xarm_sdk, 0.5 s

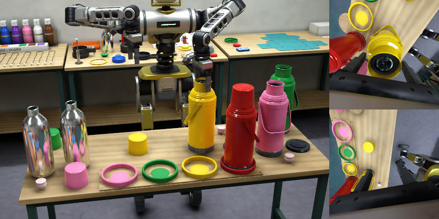R 360 -201 408, 0 0 -100, -96 -30 0, 68. L 509 87 318, -1 5 -100, -98 -21 0, 97. Base. Camera 2176 -327 973, -90 13 -41, 15 99 -1
right.set_servo_cartesian([360.3, -200.9, 408.3, -179.8, 0.1, -72.8])
right.set_gripper_position(523)
left.set_servo_cartesian([509.1, 87.3, 317.9, -179.8, 3.2, -77.9])
left.set_gripper_position(749)
base.move(0.0, 0.0, 0.0)

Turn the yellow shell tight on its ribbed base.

right.set_servo_cartesian([360.3, -201.0, 408.3, -179.8, 0.1, -72.8])
left.set_servo_cartesian([508.7, 87.1, 317.9, -180.0, -0.1, -63.8])
left.set_gripper_position(473)
base.move(0.2, -0.1, 0.0)
